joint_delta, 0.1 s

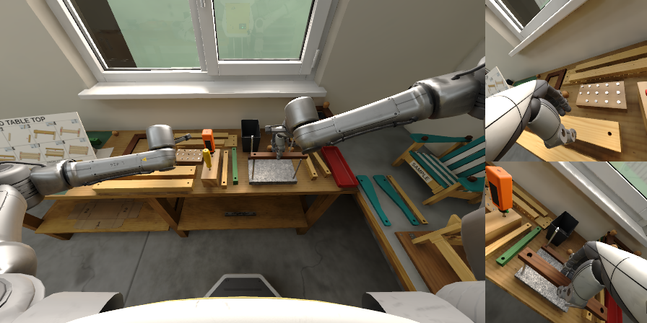R joints 93 59 -106 127 55 -61 96, 584 -139 201, -19 -2 -98, 98 6 -19, 19, tips 16 32 134, 24 68 135, 7 67 135, -11 66 131. L joints 48 61 -67 117 32 -91 108, 624 317 123, 0 0 -100, -77 -63 0, 35, tips 14 -25 134, 25 -76 135, 7 -76 135, -11 -77 132. Torso joints 733. Base. Head 0 49. Camera 134 0 669, 66 0 -75, 0 -100 0

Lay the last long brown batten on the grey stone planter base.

R493497499498491501503485t491528489i498483493m500492497r500496498 L500500500500500500500499t500500500r499499500 B500500500
